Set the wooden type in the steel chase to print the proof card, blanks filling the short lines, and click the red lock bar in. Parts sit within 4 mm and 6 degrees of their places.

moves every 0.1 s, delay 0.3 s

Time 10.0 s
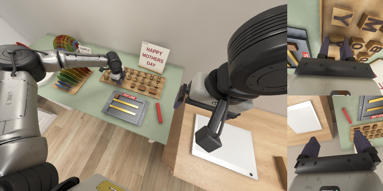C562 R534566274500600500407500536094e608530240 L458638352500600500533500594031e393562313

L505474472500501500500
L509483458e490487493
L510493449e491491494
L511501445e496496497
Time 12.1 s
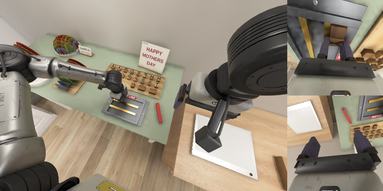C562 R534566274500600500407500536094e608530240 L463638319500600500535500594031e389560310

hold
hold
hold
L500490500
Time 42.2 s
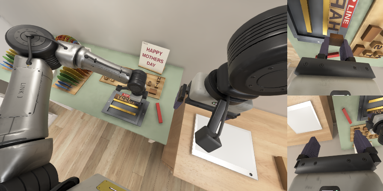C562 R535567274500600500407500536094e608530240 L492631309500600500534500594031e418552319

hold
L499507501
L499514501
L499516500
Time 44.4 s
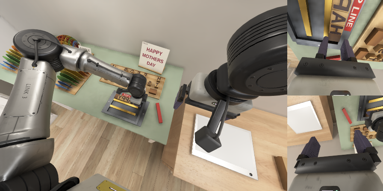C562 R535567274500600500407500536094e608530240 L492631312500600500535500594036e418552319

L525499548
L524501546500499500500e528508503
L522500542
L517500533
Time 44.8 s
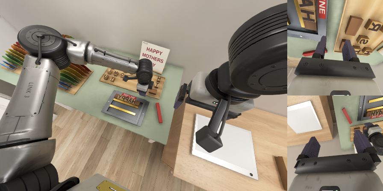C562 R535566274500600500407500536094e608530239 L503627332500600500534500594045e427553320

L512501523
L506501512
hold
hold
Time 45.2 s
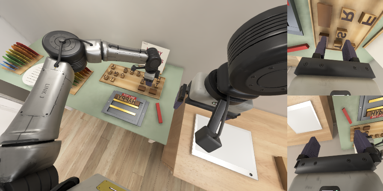C562 R535566274500600500407500536094e608530239 L510627345500600499534501594045e437557321

hold
L500510500
L501520500
L501526499
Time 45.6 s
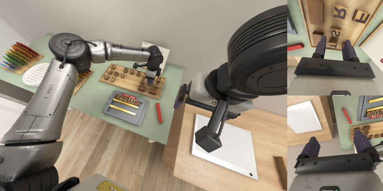C562 R535566274500600500407500536094e608530239 L511627347500600500534500594045e438558321

L500523499501499500480e505510501
L500517500
L500508501
L500504501
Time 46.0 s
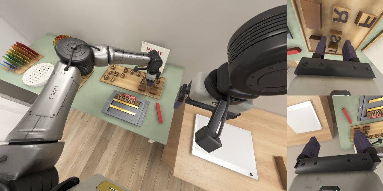C562 R535566274500600500407500536094e608530240 L511636347500600500533500594045e439563321

L500501500
hold
hold
L500500500500500500493
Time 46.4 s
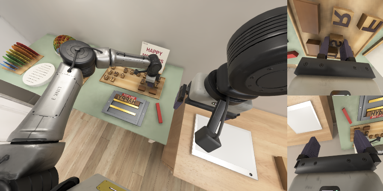C562 R535567274500600500407500536094e608530240 L512639347500600501533499594031e440564321

L500500500500500500504
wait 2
L499490500
L497480498
L488472492
L477473485e471478498
L465482478499501500500e460479496
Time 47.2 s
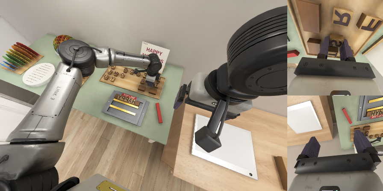C562 R535567274500600500407500536094e608530240 L511633347500600501533499594031e438562321

L457492472499501500500
L453499469
L453500468
L453501469e452495488
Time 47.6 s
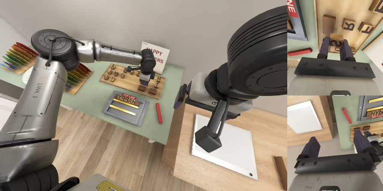C562 R535566274500600500407500536094e608530239 L498627339500600501534499594031e423553320

L452501468e452496485
L452500468e451499482
L453501469499501500500e453503480
L454503470e453505477
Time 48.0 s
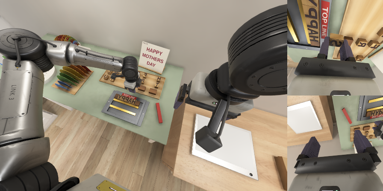C562 R535566274500600500407500536094e608530239 L478627326500600501534499594031e402552315

L458506472e458508477
L469510479e471510483
L482513488e483513491
L493510495e491511496
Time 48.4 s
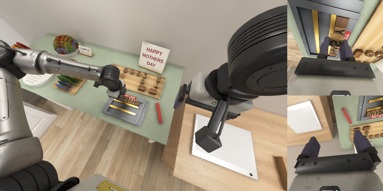C562 R535566274500600500407500536094e608530239 L458628312501600500534499594031e383554306

L498504499
hold
hold
L500507501
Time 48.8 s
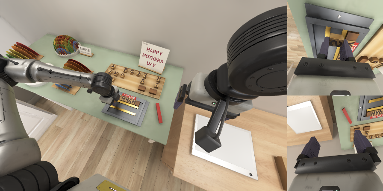C562 R535566274500600500407500536094e608530239 L455631310500600500535500594031e378557303

L500514501500501501500
L499516500
L499513500
L497508501
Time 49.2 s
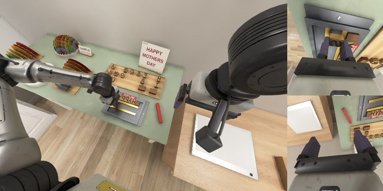C562 R535566274500600500407500536094e608530239 L455634310500600500535500594031e379558304

L496504502500500499510
L497501501500500499505e496505497
Le496505498
hold
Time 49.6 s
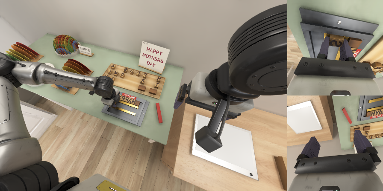C562 R535566274500600500407500536094e608530239 L454638311500600500535500594031e378560304

hold
L500500500
hold
hold
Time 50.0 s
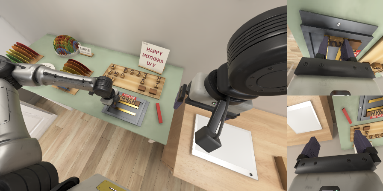C562 R535567274500600500407500536094e608530239 L453638311500600500535500594036e377562303

hold
L500489500
L503479502
L512474511
L524477522500499500509
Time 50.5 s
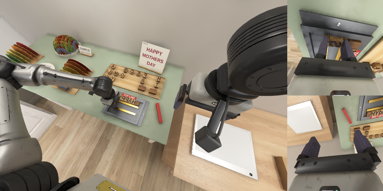C562 R535567274500600500407500536094e608530239 L453638311500600500535500594036e377561303

L535485531e537487521
L542493537e544490524
L543499539e547495523
L543500539
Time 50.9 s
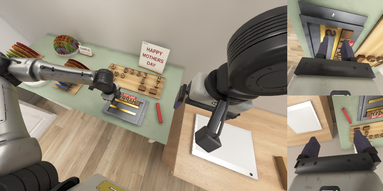C562 R534567274500600500407500536094e608530240 L460628317500600500535500594036e385556308

L543500539
L543501538
L543500538501499500500
L540500536e548505510
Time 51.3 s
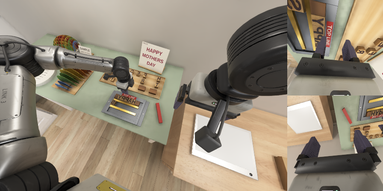C562 R535566274500600500407500536094e608530240 L478627333500600500534500594045e405556316

L531501528e538503506
L521501520
L510501510
hold
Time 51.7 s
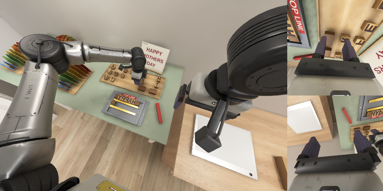C562 R535566274500600500407500536094e608530239 L496627349500600500534500594045e423558320

hold
hold
L500510501
L500520500
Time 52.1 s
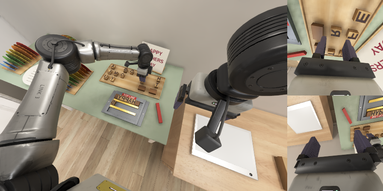C562 R535566274500600500407500536094e608530240 L499627351500600500534500594045e427559321

L500525499
L500523499500500500480
L500517501
L500509501
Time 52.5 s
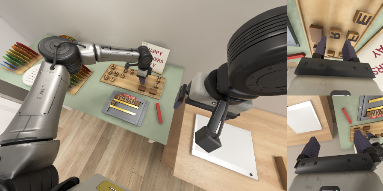C562 R535567274500600500407500536094e608530239 L499633351500600501534499594045e427562321

hold
hold
hold
L500500500
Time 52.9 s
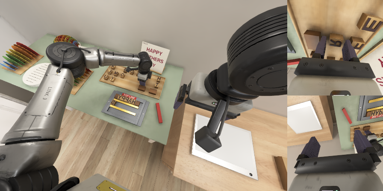C562 R535566274500600500407500536094e608530239 L499639352500600501534499594039e428565321

hold
L500500500500500500493
L500500500500500500504
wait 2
L500490500
L498479498e496485499
L490471489
L480473478
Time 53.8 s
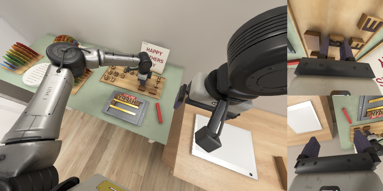C562 R535567274500600500407500536094e608530240 L499637351500600500534500594031e428565321

L470483467
L464493460499501500500e458490491
L461499456e455491488
L461500456
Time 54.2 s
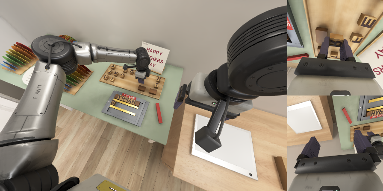C562 R535567274500600500407500536094e608530239 L494628345500600501534499594031e417557319

L461501456
L461501457
L462503458499501501500e460500482
L465505461
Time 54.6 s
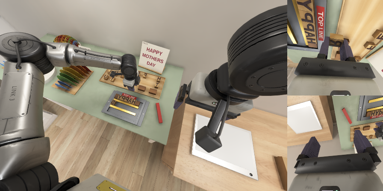C562 R535566274500600500407500536094e608530239 L476627326501600501534499594031e399555314

L475510471
L485513482
L494510492500500500500
hold
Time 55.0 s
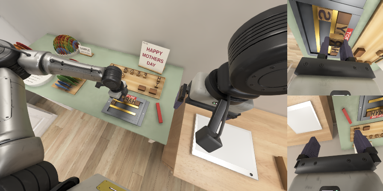C562 R535566274500600500407500536094e608530239 L463628311500600500535500594031e385556307

L499500500
hold
L500501500
L500507500
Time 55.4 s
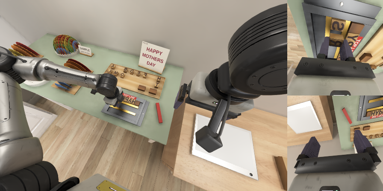C562 R535566274500600500407500536094e608530239 L460631308500600500535500594031e383557307

L500514500
L500516500
L499513500
L497508502
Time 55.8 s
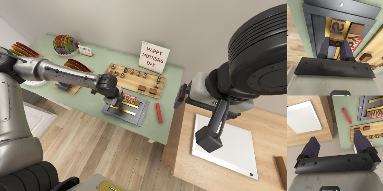C562 R535566274500600500407500536094e608530239 L460633308500600500535500594031e384559307

L495504502500500500510
L497502501500500500505
hold
hold
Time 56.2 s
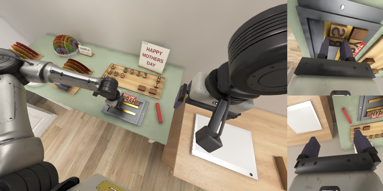C562 R535566274500600500407500536094e608530239 L459638309500600500535500594031e383561307

hold
hold
L500500501
hold
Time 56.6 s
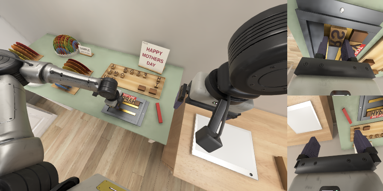C562 R535566274500600500407500536094e608530239 L459638309500600500535500594040e383561307

hold
hold
L500490500
L501480502
L506474512e503484500
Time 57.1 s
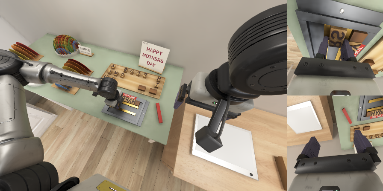C562 R535566274500600500407500536094e608530239 L459638309500600500535500594036e383561307

L513476524500500500509
L521484537
L525494544
L526498548500499500500e533497516
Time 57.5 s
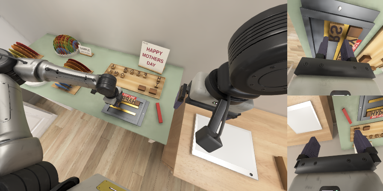C562 R534566274500600500407500536094e608530240 L460630312500600500535500594036e384556307

L526499549e533498515
L526500549e534500514
L526501548
L526501548
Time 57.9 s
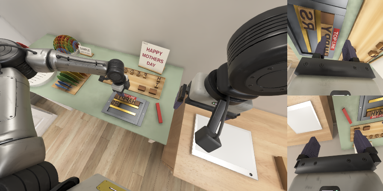C562 R535566274500600500407500536094e608530240 L471627330500600500534500594045e397555313

L526500549
L525500547e541508510
L523500544e541508508
L519500535e535506505
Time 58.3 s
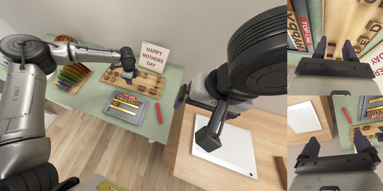C562 R535566274500600500407500536094e608530240 L483627353500600500534500594045e412558319

L513501524e525507503
L506501512
hold
hold
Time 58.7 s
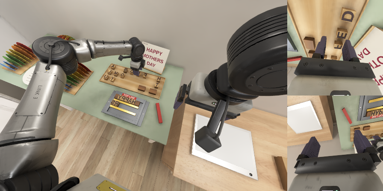C562 R535567274500600500407500536094e608530239 L491627367500600500534500594045e427561321

hold
L500510500500499500500
L501520500
L501526500
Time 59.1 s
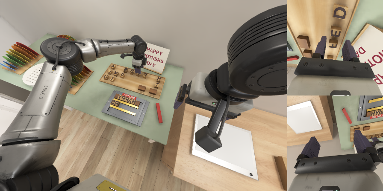C562 R535566274500600500407500536094e608530239 L491627369500600500534500594045e428561321

L500523500500499500480
L499516500
L500509500
hold
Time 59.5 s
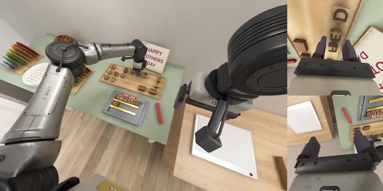C562 R535566274500600500407500536094e608530240 L492635369500600500533500594045e429566321

hold
hold
hold
hold
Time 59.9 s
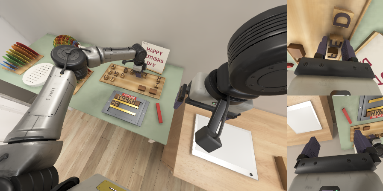C562 R535566274500600500407500536094e608530239 L491639369500600500533500595032e429568321

L500500500500500500493
L500500500500500500504
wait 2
L500490500
L499479497e496486500
L495472487e484479498
L489474475e474476496
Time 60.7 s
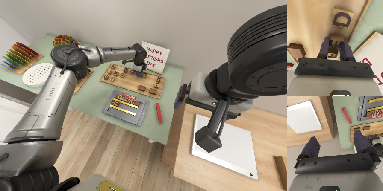C562 R535566274500600500407500536094e608530240 L491637369500600500533500595031e429567321

L483483462
L480493452
L479499448499501500500
L479500447e465490490
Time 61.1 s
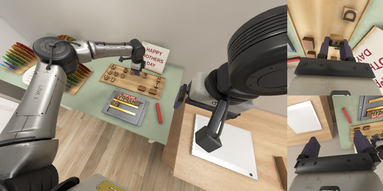C562 R535566274500600500407500536094e608530239 L488627359500600501533499595031e419558320

L479500447
L479500448
L479501448499501500500
L479501447e475497489
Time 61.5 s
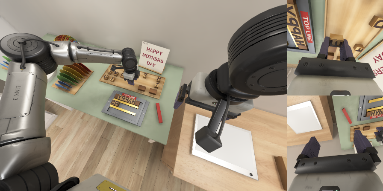C562 R535566274500600500407500536094e608530239 L479627338500600501533499594031e404554316

L479503449
L481505454
L486511466
L492513479
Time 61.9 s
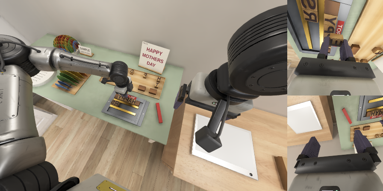C562 R535566274500600500407500536094e608530240 L470627316500600501534499594031e393554311

L497510491
L499503498500501500500
L500500500
hold
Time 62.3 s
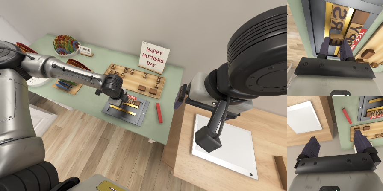C562 R535566274500600500407500536094e608530240 L466631306500600500534500594031e389557310

L500501500
L500508500
L499515500
L499516500
L499512500
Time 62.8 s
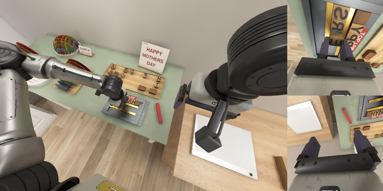C562 R535566274500600500407500536094e608530239 L466633306500600500535500594031e389557310

L497507501e501500500
L496504502500500501510e500498500
L496503502500500501505
hold
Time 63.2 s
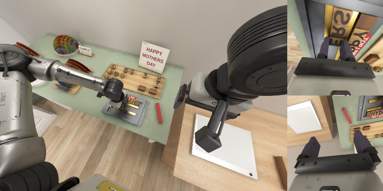C562 R535566274500600500407500536094e608530240 L466638306500600500535500594031e390560311

hold
hold
hold
hold
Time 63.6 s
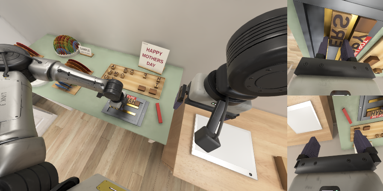C562 R535567274500600500407500536094e608531240 L464639307499600500535500594039e390560311

L500500499
hold
hold
hold
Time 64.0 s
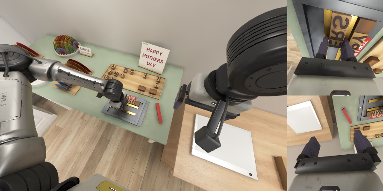C562 R535567274500600500407500536094e608530240 L464639307499600500535500594036e390560311

L500490500
L502480502
L511474509
L522476517500500500509
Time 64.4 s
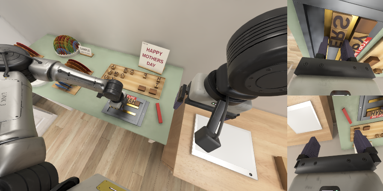C562 R535567274500600500407500536094e608530240 L464637307499600500535500594036e390559311

L534484526
L541493531e540493515
L544499533500499500500e543496515
L544499534e543499513
